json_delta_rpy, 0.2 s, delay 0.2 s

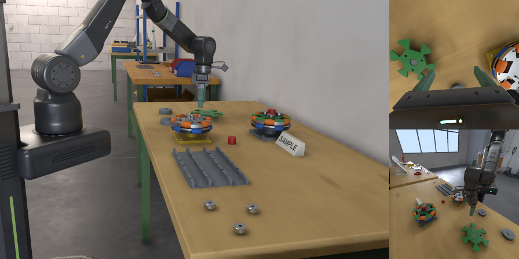R 597 -186 100, -1 0 -100, -86 -51 1, 96. Base. Camera -584 -1010 388, 78 56 -27, 59 -80 3

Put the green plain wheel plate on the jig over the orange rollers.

{"arm": {"position": {"x": 38.2, "y": 17.4, "z": -11.4}, "rotation": {"roll": 0.4, "pitch": 0.0, "yaw": 1.8}}}
